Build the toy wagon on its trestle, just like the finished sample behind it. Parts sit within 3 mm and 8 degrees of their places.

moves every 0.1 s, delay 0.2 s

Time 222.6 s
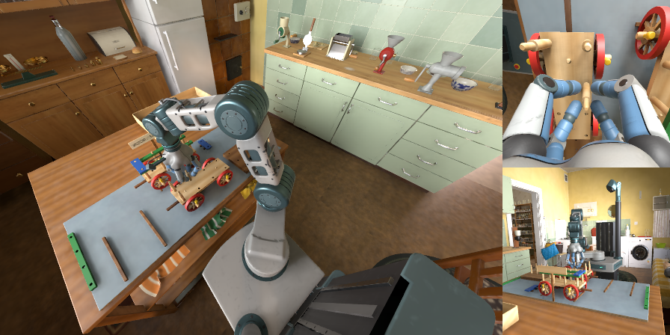C551 R431641358501600500495500600030t500475658i524500657m500524657r476500657e493551333

R500480500
R503462502
R516467510
R532485519
R546498528
R552502531
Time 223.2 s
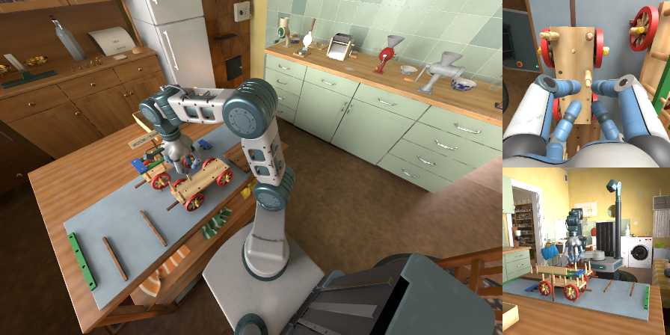C551 R437630362501600501495499600030t500475658i524500657m500524657r476500657e501548332

R554505532500500500500
R554508532
R555510532
R554510533
R554511532
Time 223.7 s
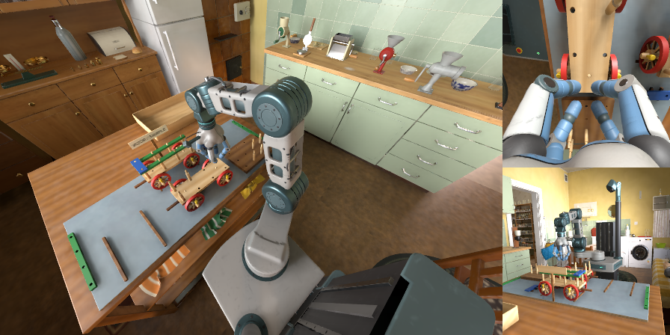C551 R465633378500600500495500600030t500475658i524500657m500524657r476500657e516547331

R553513532500501500500
R553516531e517506510
R551517530500500500500
R543517525
R532515520
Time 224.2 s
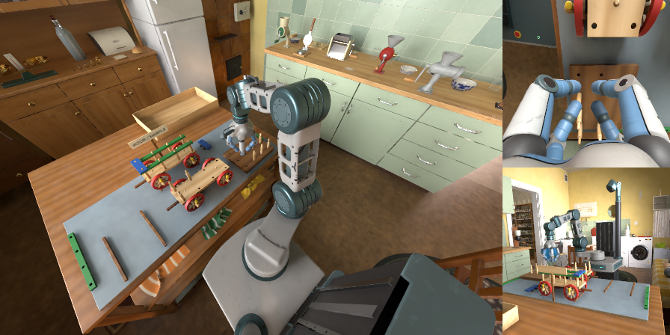C551 R493640394500600499495501600030t500476658i524500657m500524657r476500657e525549335

R517510511
hold
hold
hold
hold
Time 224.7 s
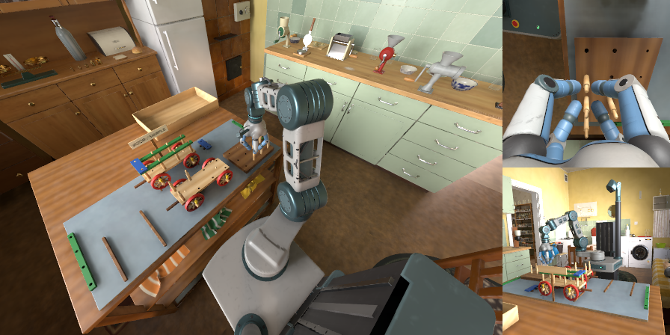C551 R502644400500600500495500600030t500476658i524500657m500524657r476500657e527551338

R499509500
R499518499
R499521499
R499519500
R500515500501500500500
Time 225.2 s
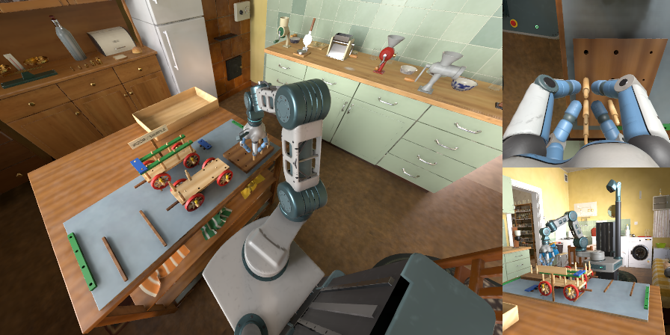C551 R502650400500600500495500600030t500476658i524500657m500524657r476500657e526552340

R500510500
R500505500
hold
R500500500
Rt500507500i495500500m500495500r506500500
